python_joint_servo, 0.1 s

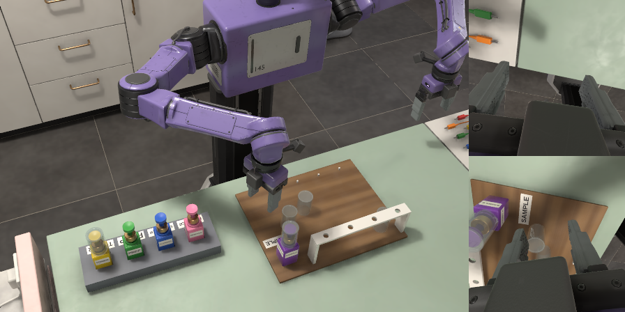R joints 107 50 81 92 -41 -116 151, 539 -250 1003, 0 -1 -100, -94 -33 1, 54. L joints 152 69 31 117 -42 -101 67, 432 339 981, 0 0 -100, 0 -100 0, 94. Torso joints 711. Base. Camera 1214 -629 1971, -62 28 -73, 41 91 0
right.servo_j([1.867, 0.867, 1.418, 1.606, -0.708, -2.025, 2.638])
right.gripper.move(0.054)
left.servo_j([2.661, 1.212, 0.547, 2.040, -0.726, -1.762, 1.176])
left.gripper.move(0.094)
torso.move(0.711)
base.move(0.000, 0.000, 0.000)

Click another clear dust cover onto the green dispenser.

right.servo_j([1.794, 0.731, 1.434, 1.571, -0.782, -1.933, 2.574])
left.servo_j([2.662, 1.212, 0.547, 2.040, -0.724, -1.764, 1.176])
base.move(0.000, 0.000, -0.001)
